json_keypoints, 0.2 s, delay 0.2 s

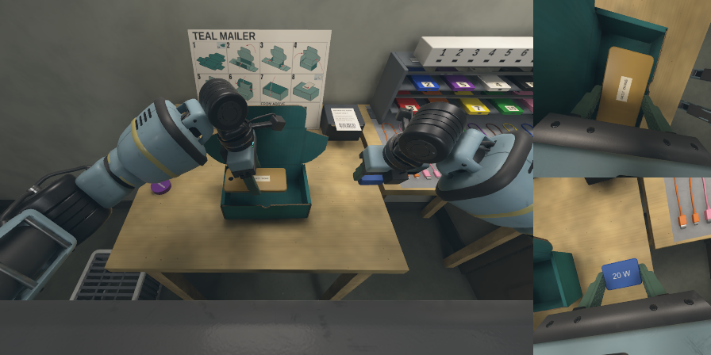R 494 -251 953, 36 1 -93, 1 -100 0, 57. L 493 27 947, 0 -23 -97, -100 -1 0, 71. Base. Head 0 52. Camera 148 -1 1381, 62 0 -78, 0 -100 0
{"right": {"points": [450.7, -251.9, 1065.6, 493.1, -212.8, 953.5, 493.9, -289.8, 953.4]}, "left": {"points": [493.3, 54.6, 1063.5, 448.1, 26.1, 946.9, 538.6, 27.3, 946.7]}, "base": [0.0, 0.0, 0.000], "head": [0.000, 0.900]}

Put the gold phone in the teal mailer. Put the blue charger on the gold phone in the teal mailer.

{"right": {"points": [450.5, -251.7, 1065.6, 492.9, -217.1, 953.6, 493.7, -284.8, 953.5]}, "left": {"points": [500.6, 33.1, 1053.7, 460.5, 3.9, 937.1, 541.8, 5.4, 937.1]}, "base": [0.0, -0.1, 0.000], "head": [0.003, 0.900]}
